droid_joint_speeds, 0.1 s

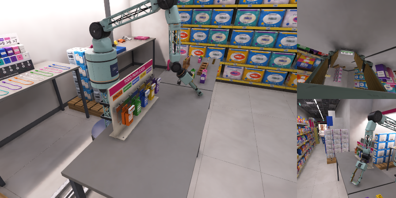R joints -1 66 109 148 40 3, 926 123 880, 60 35 -72, -50 87 0, 72. Torso joints 340. Base. Camera 1068 -1280 1574, -36 79 -50, 91 41 -1

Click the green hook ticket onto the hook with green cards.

[0.00, 0.00, 0.00, 0.00, 0.01, 0.00, 0.82, 0.000, 0.000, 0.000, 0.00]
